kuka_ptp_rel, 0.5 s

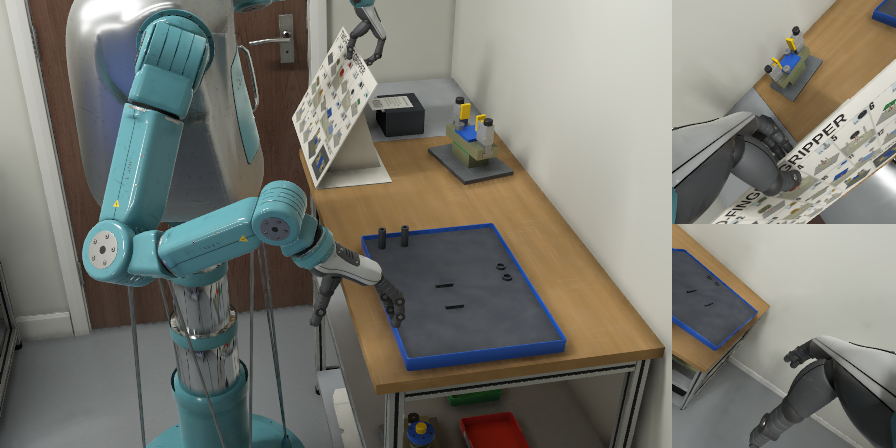R joints -22 29 46 124 53 -83 -15, 287 -482 1093, 0 0 -100, 100 0 0, 96, tips 15 -12 123, 21 106 124, 4 106 125. L joints 31 63 -15 69 62 -90 -6, 383 574 1101, -50 -6 -86, -86 -10 51, 26, tips 15 -27 124, 24 -68 125, 7 -68 124. Torso joints 514. Base. Camera 196 -1518 1888, 5 85 -52, 100 -7 -1

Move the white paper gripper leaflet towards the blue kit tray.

L: PTP_REL {A1 -1.53, A2 0.18, A3 0.39, A4 0.40, A5 0.35, A6 0.95, A7 0.13}
L: GRIP(22.8)
L: SET_thumb({thumb_x -0.2, thumb_y -5.3, thumb_z 0.0})
L: SET_index({index_x -0.5, index_y 5.9, index_z 0.7})
L: SET_middle({middle_x 0.1, middle_y 5.3, middle_z 0.7})
